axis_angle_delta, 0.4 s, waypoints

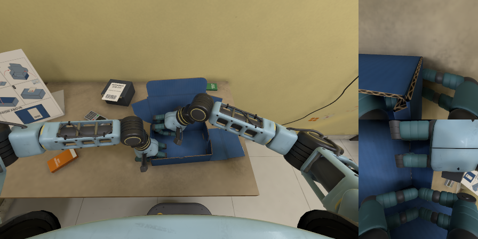R 425 74 80, 10 64 -77, -7 77 63, 0, tips 19 -7 106, 19 7 106, -19 7 106, -19 -7 106. L 342 103 2, 1 -15 -99, -8 99 -15, 5, tips 19 11 106, 19 -10 106, -19 -9 105, -19 12 108. Base. Head 0 56. Camera 124 0 600, 56 0 -83, 0 -100 0

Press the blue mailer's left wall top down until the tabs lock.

right position: -0.3 5.1 1.1; rotation: 0.99 -0.02 -0.13 4.4; gripper: 0.4; thumb: 0.0 -0.2 0.2; index: 0.0 0.2 0.3; middle: 0.0 0.2 0.3; ring: 0.0 -0.2 0.3
left position: 0.0 0.0 0.0; rotation: -0.89 -0.46 0.03 0.2; gripper: 0.0; thumb: 0.0 -0.2 -0.1; index: 0.0 0.5 -0.5; middle: 0.0 0.7 -0.7; ring: 0.0 -0.6 -0.3
